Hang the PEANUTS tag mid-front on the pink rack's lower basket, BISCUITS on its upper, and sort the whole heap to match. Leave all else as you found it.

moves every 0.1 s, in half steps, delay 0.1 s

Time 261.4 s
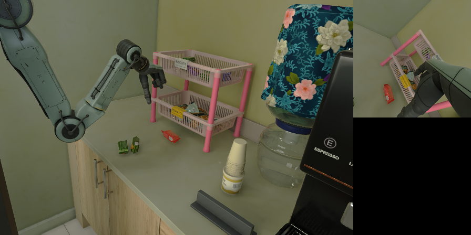C524 R482594514530595511528480594083t520487647i520625648m508552590r487548580e409609454

R459596488488474502500
R459596488488474502500
R459596488488474502500
R459596488488474500500
R461592487488474500500
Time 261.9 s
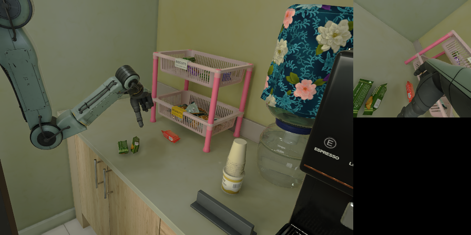C524 R470621511526596508503491600083t520487647i520625648m508552590r487548580e392613447

R468578489490478500500
R476558491492484500500
R486530497
R496508500498498500500
hold
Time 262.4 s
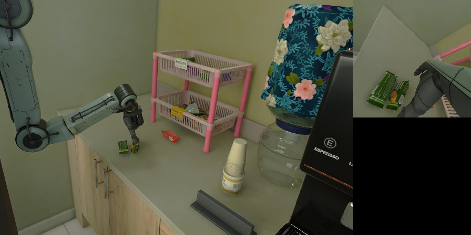C524 R462640508525597504485500599083t520487647i520625648m508552590r487548580e384613443

hold
hold
hold
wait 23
R500514500
R500526500
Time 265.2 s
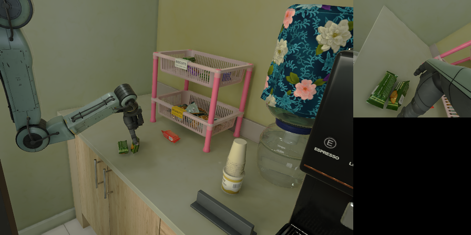C524 R462640508525597504485500599083t520487647i520625648m508552590r487548580e384613443

R500520498
hold
hold
hold
hold
R500530500
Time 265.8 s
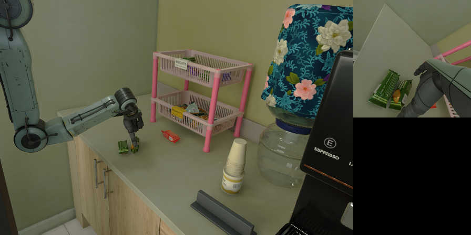C524 R462644508525597504485500599083t520487647i520625648m508552590r487548580e383613442

R500558500
R498554500
R500534502
R500516500
hold
